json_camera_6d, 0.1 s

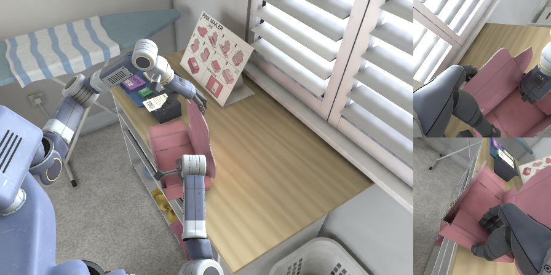R -79 154 1174, 3 70 71, -29 -68 68, 44, tips 14 18 125, 21 77 125, 4 76 122, -13 74 122, -28 69 109. L -78 -84 1092, -8 69 71, -99 3 -13, 96, tips 16 20 119, 22 -113 120, 4 -114 121, -13 -114 118, -28 -111 97. Base. Camera 1773, -1 -69 -72
{"right": {"position": [-0.079, 0.154, 1.174], "rotation": [-0.957, 0.226, -0.181, -0.287, -0.676, 0.679], "gripper": 0.044, "thumb": [0.014, 0.018, 0.125], "index": [0.021, 0.077, 0.125], "middle": [0.004, 0.076, 0.122], "ring": [-0.013, 0.074, 0.122], "little": [-0.028, 0.069, 0.109]}, "left": {"position": [-0.078, -0.084, 1.092], "rotation": [0.112, 0.719, -0.686, -0.991, 0.026, -0.135], "gripper": 0.096, "thumb": [0.016, 0.020, 0.119], "index": [0.022, -0.113, 0.120], "middle": [0.004, -0.114, 0.121], "ring": [-0.013, -0.114, 0.118], "little": [-0.028, -0.111, 0.097]}, "base": [0.000, 0.000, 0.000]}

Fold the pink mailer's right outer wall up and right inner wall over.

{"right": {"position": [-0.077, 0.185, 1.195], "rotation": [-0.957, 0.215, -0.194, -0.286, -0.612, 0.737], "gripper": 0.030, "thumb": [0.016, 0.034, 0.123], "index": [0.020, 0.065, 0.124], "middle": [0.004, 0.075, 0.124], "ring": [-0.012, 0.073, 0.122], "little": [-0.028, 0.069, 0.109]}, "left": {"position": [-0.076, -0.084, 1.093], "rotation": [0.112, 0.718, -0.687, -0.990, 0.023, -0.137], "gripper": 0.096, "thumb": [0.015, 0.019, 0.119], "index": [0.022, -0.113, 0.120], "middle": [0.004, -0.114, 0.121], "ring": [-0.013, -0.114, 0.118], "little": [-0.028, -0.111, 0.097]}, "base": [0.000, 0.000, 0.000]}
